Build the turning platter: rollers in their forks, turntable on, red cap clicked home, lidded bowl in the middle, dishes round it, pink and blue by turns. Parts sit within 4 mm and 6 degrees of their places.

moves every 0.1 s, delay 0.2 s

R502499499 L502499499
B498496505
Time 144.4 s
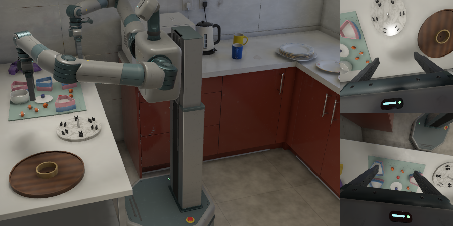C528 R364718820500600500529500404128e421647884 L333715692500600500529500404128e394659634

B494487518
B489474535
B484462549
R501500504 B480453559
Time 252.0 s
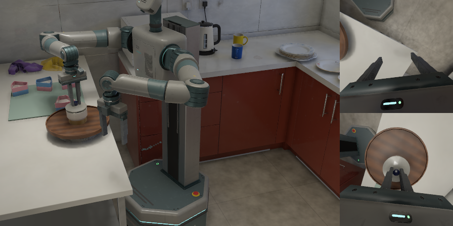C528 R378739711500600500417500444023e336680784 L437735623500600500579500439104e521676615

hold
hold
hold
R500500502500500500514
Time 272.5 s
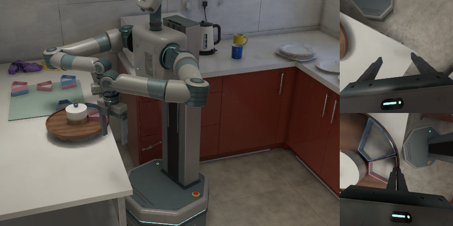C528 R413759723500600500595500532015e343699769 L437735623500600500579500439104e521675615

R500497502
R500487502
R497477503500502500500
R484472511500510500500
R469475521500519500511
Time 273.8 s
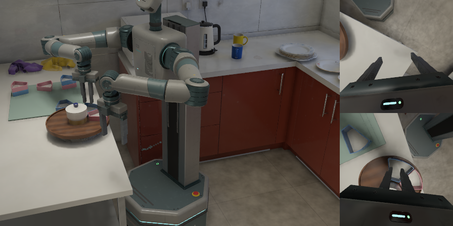C528 R385750739501600500595499469028e331692804 L437735623500600500579500439104e521675615

R446509534500538500500e505501562
R448513532500538500500
R454520529500535501500
R462526525500530501500
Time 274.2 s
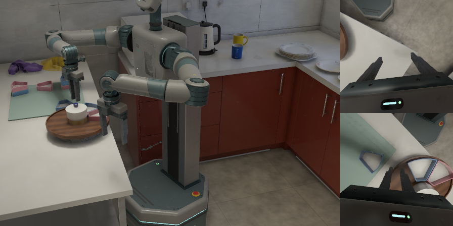C528 R369752749500600500575500434028e331692828 L437735623500600500579500439104e521675615

R475526517500520501500
R486522509
R495514503
R499507501
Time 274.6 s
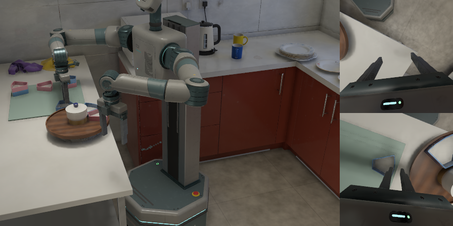C528 R352760760501600500541500409028e334695843 L437735623500600500579500439104e521676615

hold
hold
R501499501
hold
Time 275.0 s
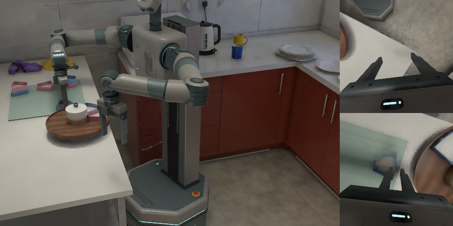C528 R351764760500600500539500408028e335697844 L437735623500600500579500439104e521675615

hold
hold
hold
R501499500
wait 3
R502509501
R502518501
R502522501
R501519500
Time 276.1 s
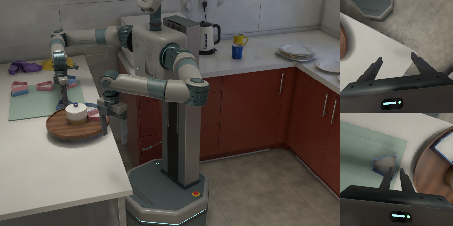C528 R351764760500600500539500408028e335697844 L437735623500600500579500439104e521675615

R501512500
hold
hold
R501500501500500500472
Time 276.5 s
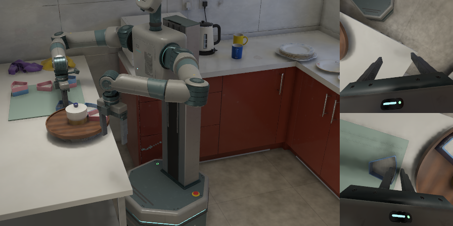C528 R351771760500600500539500408028e335701843 L437735623500600500579500439104e521675615

hold
R500499501
hold
hold
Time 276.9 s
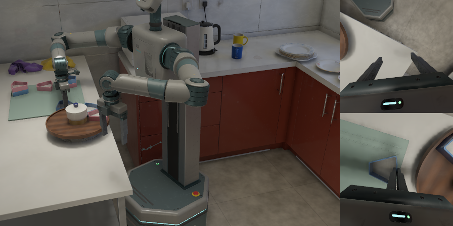C528 R351772760500600500539500408004e335701843 L437735623500600500579500439104e521675615

hold
R503487498500499500500
R506474495500498500500
R514460486500494500500
R523454477500490500500
R530452469500488500500e490478453
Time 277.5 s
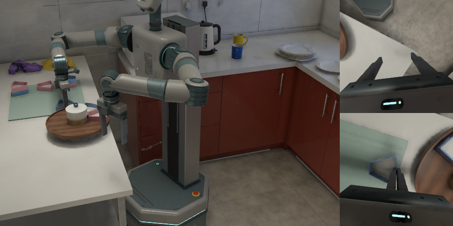C528 R352769759500600500540500408004e335700843 L437735623500600500579500439104e521675615

R533454465500487500500e491477446
R535456463500487500500e493476443
R536458463500486500500
R536458463500486500500
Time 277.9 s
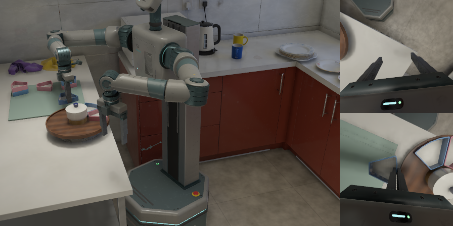C528 R361753750500600500551500414004e332693829 L437735623500600500579500439104e521675615

R536459462500486500500
R538462461500487500500
R539467459500487500500
R542477457500487500500e514481435
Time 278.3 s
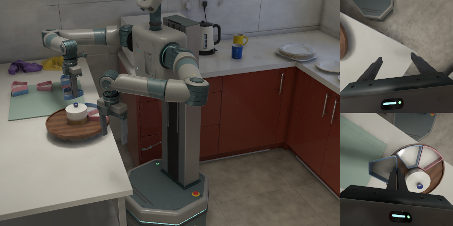C528 R373739737500600500564500424004e331685809 L437735623500600500579500439104e521675615

R544487455500486500500e518478436
R545494453500486500500e522476437
R545497453499487500500e525482439
R545499453499487500500e527489441
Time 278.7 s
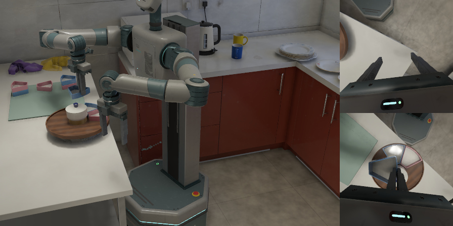C528 R387730722500600501576501435004e335677787 L437735623500600500579500439104e521675615

R545501454499487500500
R542511457499488500500
R537523462499490500500
R525538475499493500500
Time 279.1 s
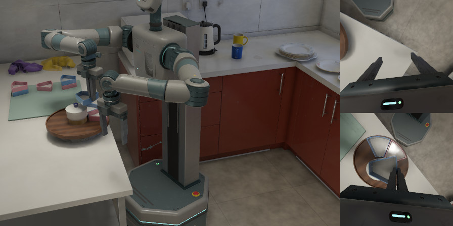C528 R400730707500600501584501446004e344672765 L437735623500600500579500439104e521675615

R513546488
R504542497
R501531501
R500517502
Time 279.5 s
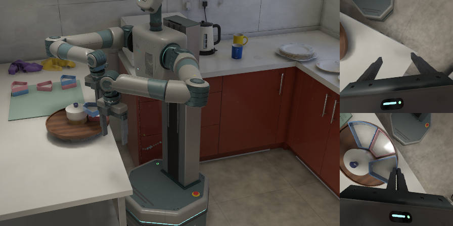C528 R412741694500600501590501456004e352679753 L437735623500600500579500439104e521675615

hold
hold
hold
hold
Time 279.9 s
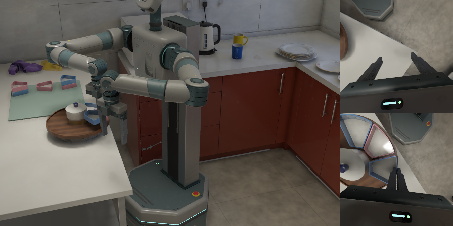C528 R412749694500600500590500456004e352684753 L437735623500600500579500439104e521675615

hold
hold
R499499502
hold
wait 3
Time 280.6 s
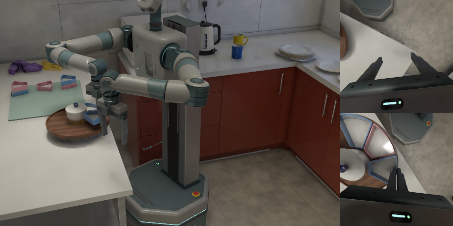C528 R412750694500600500590500456004e351685753 L437735623500600500579500439104e521675615

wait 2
R500503502
R500508502
R500513502
R499514502500501500500
R498514502
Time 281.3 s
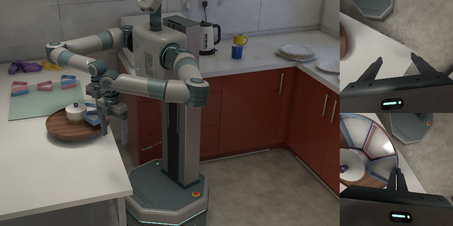C528 R412751694500600500590500456004e351685753 L437735623500600500579500439104e521675615

R498514503
R499512503
R499510502
hold
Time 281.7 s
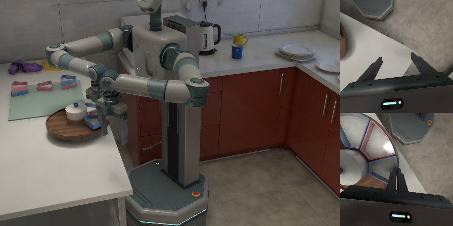C528 R412756695500600500590500456004e351689754 L437735623500600500579500439104e521675615

R500502501
hold
hold
hold
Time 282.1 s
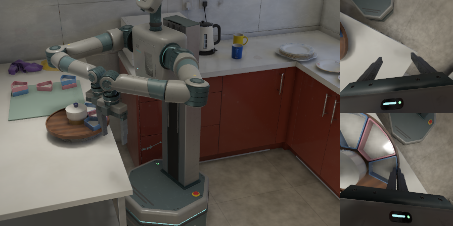C528 R411759695500600500590500456004e351691754 L437735623500600500579500439104e521675615

R500499502500500500513
hold
hold
hold
R500492501
